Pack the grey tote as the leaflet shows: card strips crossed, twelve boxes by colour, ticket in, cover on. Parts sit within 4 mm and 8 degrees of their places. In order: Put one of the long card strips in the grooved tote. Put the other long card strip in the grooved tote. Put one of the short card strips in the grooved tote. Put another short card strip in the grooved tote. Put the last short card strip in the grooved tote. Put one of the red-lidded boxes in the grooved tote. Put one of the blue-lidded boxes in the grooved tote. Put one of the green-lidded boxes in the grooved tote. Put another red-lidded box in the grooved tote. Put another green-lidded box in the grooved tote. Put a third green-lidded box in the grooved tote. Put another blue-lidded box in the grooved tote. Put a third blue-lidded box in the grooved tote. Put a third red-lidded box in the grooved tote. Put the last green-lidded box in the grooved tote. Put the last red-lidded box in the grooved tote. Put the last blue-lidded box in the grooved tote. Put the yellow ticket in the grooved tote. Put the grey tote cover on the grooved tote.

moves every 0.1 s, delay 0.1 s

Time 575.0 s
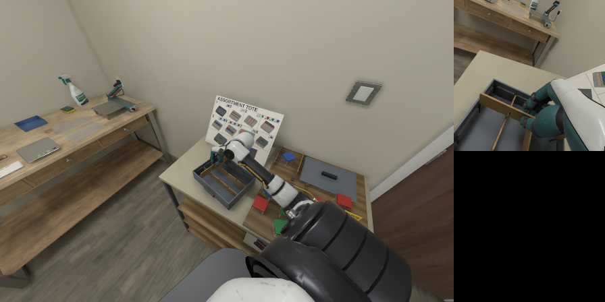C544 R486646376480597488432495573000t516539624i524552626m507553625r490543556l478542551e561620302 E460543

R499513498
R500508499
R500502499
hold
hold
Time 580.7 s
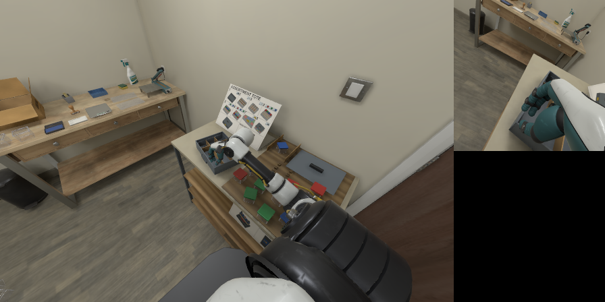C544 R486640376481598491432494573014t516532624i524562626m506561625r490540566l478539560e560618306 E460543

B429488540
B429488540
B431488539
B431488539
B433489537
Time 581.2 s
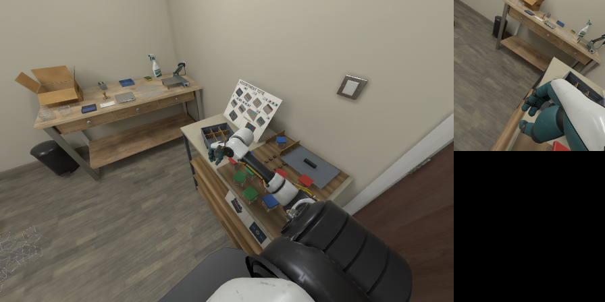C544 R486640376481598491432494573014t516532624i524562626m506561625r490540566l478539560e560619306 E460543

B437489535
B440490534
B444491531
B449492528
B454492526
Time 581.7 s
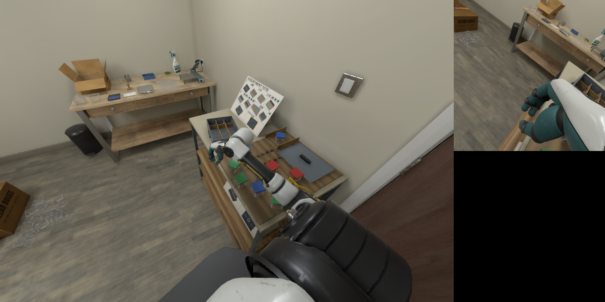C544 R486640376481598491432494573014t516532624i524562626m506561625r490540566l478539560e559619306 E460543

B460493523
B465495520
B471496516
B477497512
B484498509
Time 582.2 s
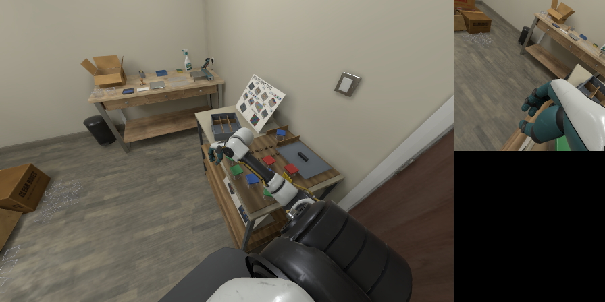C544 R485640376481598491432494573014t516532624i524562626m506561625r490540566l478539560e560619305 E460543

B491499505
B496499502
B498497502
B497493503
B494488504
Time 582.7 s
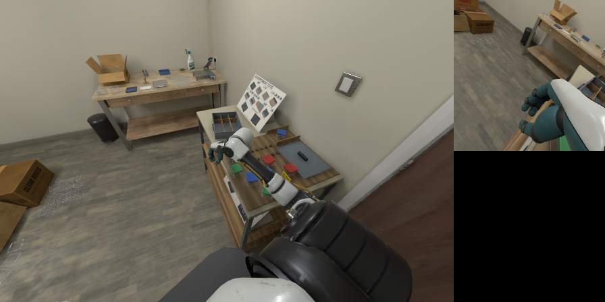C544 R486640376481598491432494573014t516532624i524562626m506561625r490540566l478539560e561619304 E460543

B491483506
B488479508
B486475509
B484471510
B483469511
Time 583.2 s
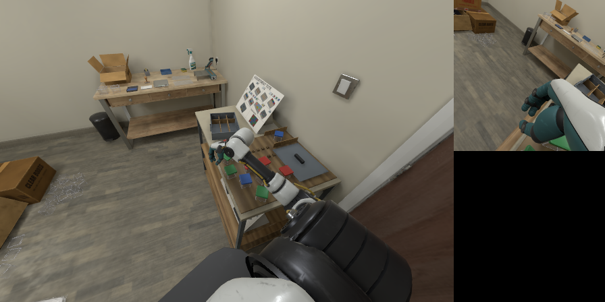C544 R486640376481598491432494573014t516532624i524562626m506561625r490540566l478539560e561618304 E460543

B482467513
B481465514
B479462514
B479461514
B479461514
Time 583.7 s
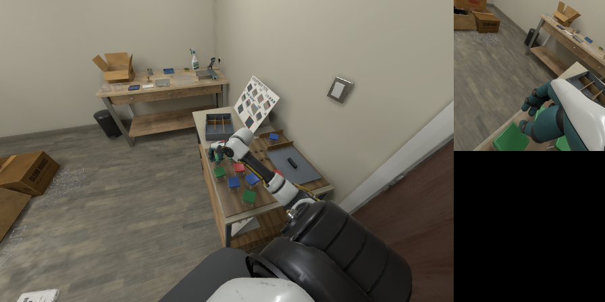C544 R486640376481598491432494573014t516532624i524562626m506561625r490540566l478539560e560618303 E460543

B479461514
B479462515
B480463514
B481465513
B481467512
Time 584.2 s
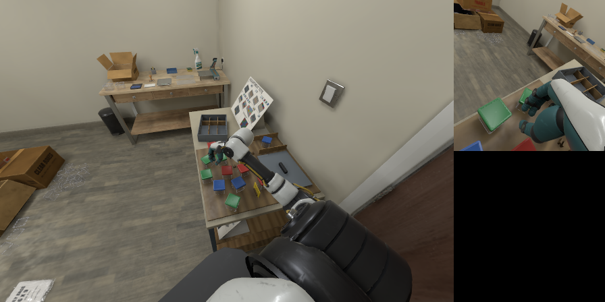C544 R486640375481598491432494573014t516532624i524562626m506561625r490540566l478539560e559619303 E460543

B483470511
B485473510
B487477509
B490481507
B492485505
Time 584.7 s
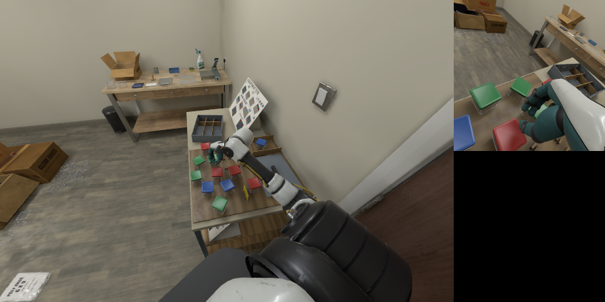C544 R485640375481598491432494573014t516532624i524562626m506561625r490540566l478539560e559619303 E460543

B494490504
B497495502
hold
hold
hold
